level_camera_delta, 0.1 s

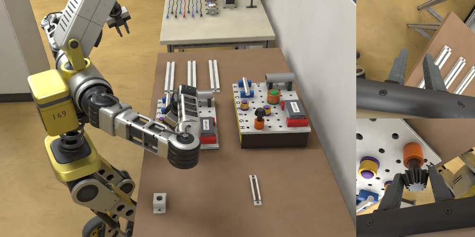R -87 893 1082, -35 91 21, -52 -1 -85, 41. L -307 752 1673, 15 94 31, 92 -25 31, 26. Base. Camera 976, -4 61 79, 100 6 0

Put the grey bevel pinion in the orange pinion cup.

R500502499500500500515 L500500500
